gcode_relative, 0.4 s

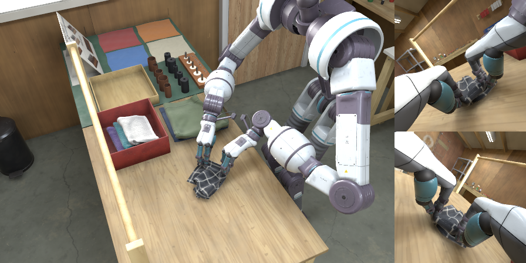R 530 58 40, 22 32 -92, 63 68 38, 0, tips 20 47 154, 28 63 155, 6 63 153. L 467 135 47, 36 9 -93, -86 -36 -36, 0, tips 12 -56 151, 26 -65 155, 5 -69 155. Base. Camera 868 1005 1221, -22 -67 -71, -94 35 -4

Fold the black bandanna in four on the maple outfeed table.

T1 G91 G1 X-0.5 Y0.1 Z-0.2
T2 G91 G1 X-0.7 Y0.1 Z-0.6 A-0.3 B-0.3 C0.1 S0.0
